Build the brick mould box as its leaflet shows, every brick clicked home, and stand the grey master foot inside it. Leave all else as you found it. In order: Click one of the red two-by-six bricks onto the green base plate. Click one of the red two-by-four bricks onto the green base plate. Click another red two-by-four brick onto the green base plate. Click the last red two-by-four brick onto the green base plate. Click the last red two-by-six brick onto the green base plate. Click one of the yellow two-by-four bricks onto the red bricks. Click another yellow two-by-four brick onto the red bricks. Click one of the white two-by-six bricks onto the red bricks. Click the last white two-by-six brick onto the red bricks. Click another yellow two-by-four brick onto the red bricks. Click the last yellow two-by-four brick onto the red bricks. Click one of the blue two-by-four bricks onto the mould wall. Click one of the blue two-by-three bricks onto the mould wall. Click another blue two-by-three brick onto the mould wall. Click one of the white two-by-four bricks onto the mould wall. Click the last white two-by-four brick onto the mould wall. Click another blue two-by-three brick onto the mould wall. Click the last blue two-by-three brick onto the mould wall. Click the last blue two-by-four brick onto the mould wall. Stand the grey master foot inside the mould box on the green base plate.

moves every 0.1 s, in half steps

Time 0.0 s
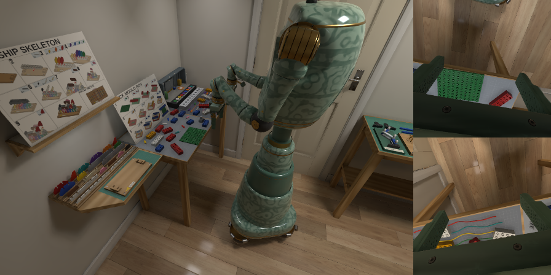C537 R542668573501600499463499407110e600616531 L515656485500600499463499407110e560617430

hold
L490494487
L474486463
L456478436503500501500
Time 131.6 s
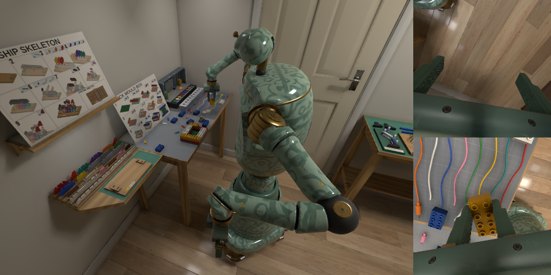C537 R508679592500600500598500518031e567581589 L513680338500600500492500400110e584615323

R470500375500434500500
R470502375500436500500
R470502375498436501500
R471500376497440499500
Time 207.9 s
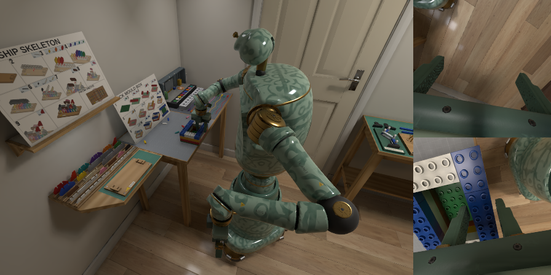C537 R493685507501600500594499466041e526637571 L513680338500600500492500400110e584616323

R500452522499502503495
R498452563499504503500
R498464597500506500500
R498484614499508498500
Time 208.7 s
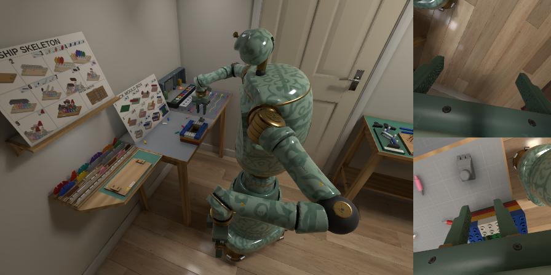C537 R491676545501600500591499458036e550615588 L513680338500600500492500400110e584616323

R498538568501504502500
R499540530
R501530506
R501514497
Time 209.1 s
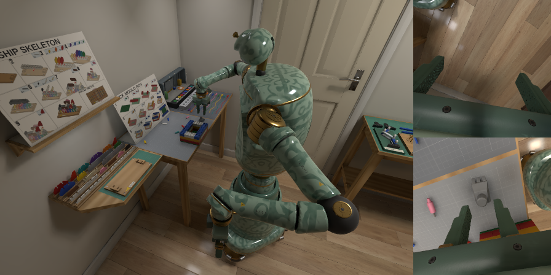C537 R491683554500600500590500456036e553614589 L513680338500600500492500400110e584616323

hold
R500500500
hold
R500504500
R500512500
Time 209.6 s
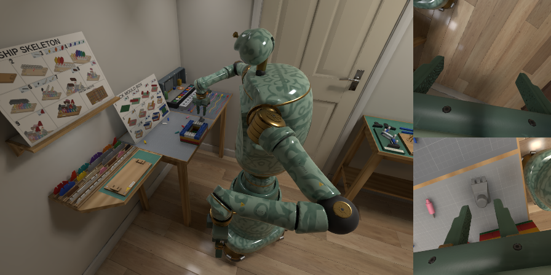C537 R491684554500600500590500456036e553614589 L513680338500600500492500400110e584615323

R500522500
R499530498
R499530498
R502522499
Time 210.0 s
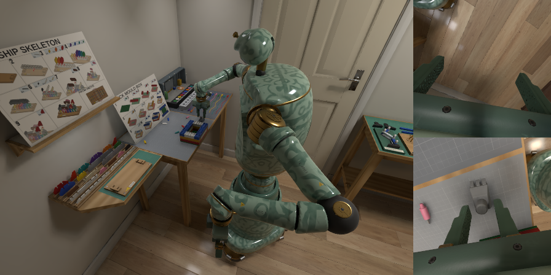C537 R491690554500600500590500456036e553617588 L513680338500600500492500400110e584616323

R502512499
hold
hold
R500500500500500500464
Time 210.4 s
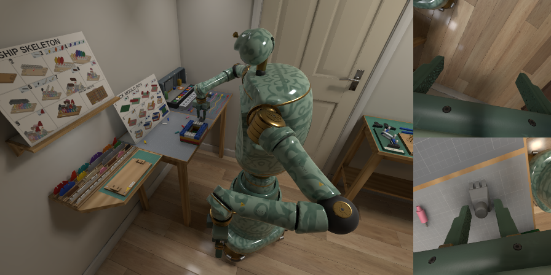C537 R491692554500600500590500456036e552618588 L513680338500600500492500400110e584615323

hold
hold
hold
hold
hold
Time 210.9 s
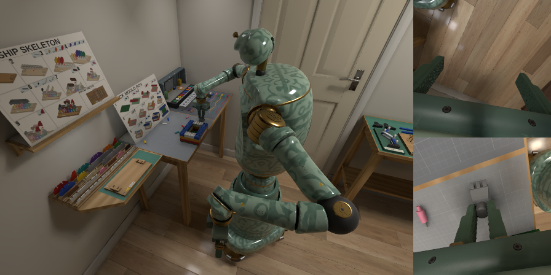C537 R491692554500600500590500456017e552618588 L513680338500600500492500400110e584616323

R501476497
R499448494
R496420478500498500500
R492406457499494498500
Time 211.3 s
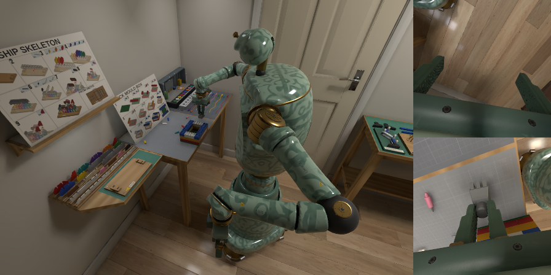C537 R490682552499600500590501457017e552615589 L513680338500600500492500400110e584615323

R484420427499492498500
R479444403500490500500
R476470387500488500500
R474490384499490498500
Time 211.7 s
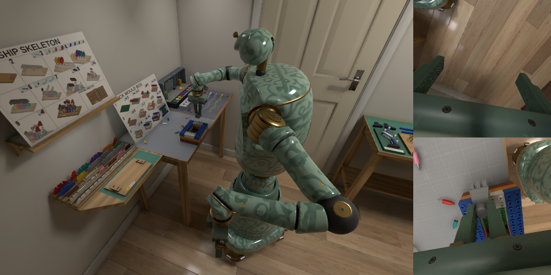C537 R486669529500600500593500464017e537621584 L513680338500600500492500400110e584615323

R474502388500492500500
R478506397500492500500e416536439
R486512427498494501500
R492514457
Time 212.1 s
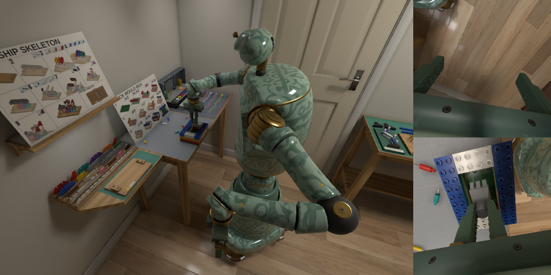C537 R481671510500600500595500469017e519628571 L513681338500600500492500400110e584615323

R496510482
hold
hold
hold
R500508500
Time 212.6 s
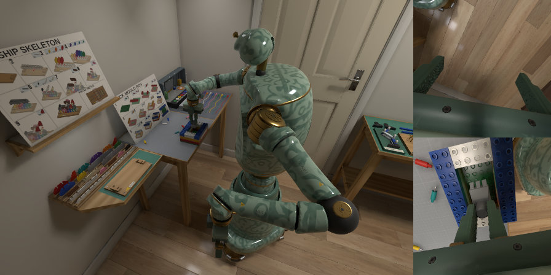C537 R481672508500600500595500469017e518629570 L513680338500600500492500400110e584615323

R500520500
R500536500
R500550500
R500552500
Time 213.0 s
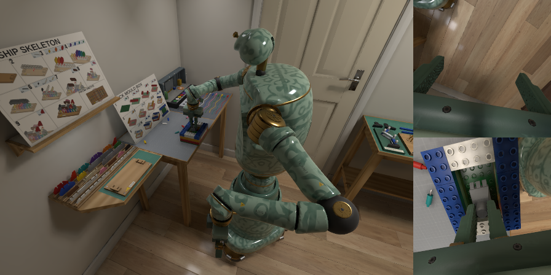C537 R481679508500600500595500469017e520634569 L513680338500600500492500400110e584615323

R501548502
R501536502
R500524500
R500514500
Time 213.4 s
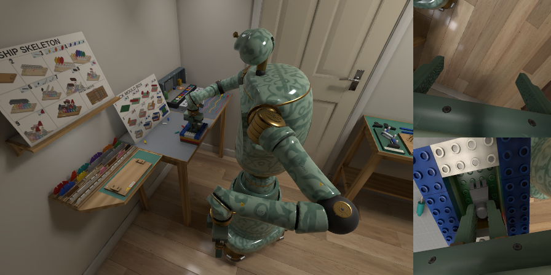C537 R481687508500600500595500469017e523639567 L513680338500600500492500400110e584615323

R500508500
hold
R502500499
hold
